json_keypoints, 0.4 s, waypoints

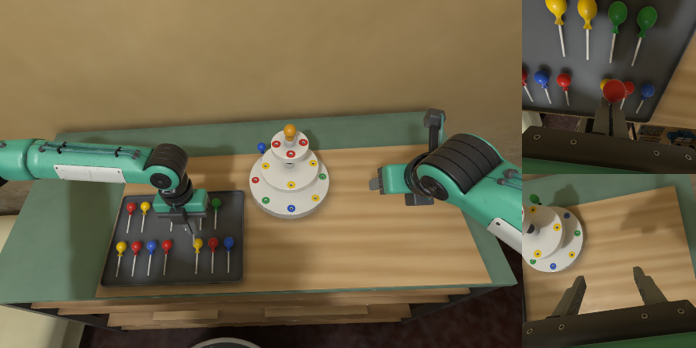R 612 -277 243, 41 14 -90, 33 -94 0, 70. L 452 137 97, -20 -8 -98, 29 -96 2, 2. Base. Camera 246 -153 763, 51 22 -83, 31 -95 -7
{"right": {"points": [562.2, -294.3, 350.5, 596.8, -234.4, 242.5, 627.0, -319.5, 242.7]}, "left": {"points": [475.8, 147.3, 214.7, 455.4, 126.6, 97.7, 448.8, 148.0, 97.2]}, "base": [0.0, 0.0, 0.000]}

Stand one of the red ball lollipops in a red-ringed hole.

{"right": {"points": [562.3, -294.3, 350.4, 596.9, -234.4, 242.5, 627.0, -319.4, 242.6]}, "left": {"points": [496.1, 106.0, 229.9, 528.7, 95.0, 114.5, 524.9, 114.7, 113.2]}, "base": [-0.2, 0.0, 0.000]}
